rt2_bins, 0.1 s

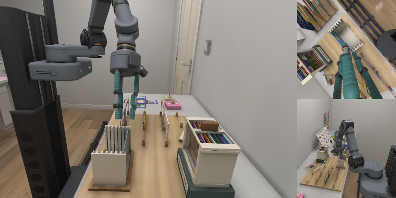R 411 -365 178, 1 -44 -90, -100 1 -1, 41. Base. Camera 472 -834 398, 3 94 -33, 100 -2 4

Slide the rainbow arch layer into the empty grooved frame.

0 124 146 127 130 128 128 143 128 128 128
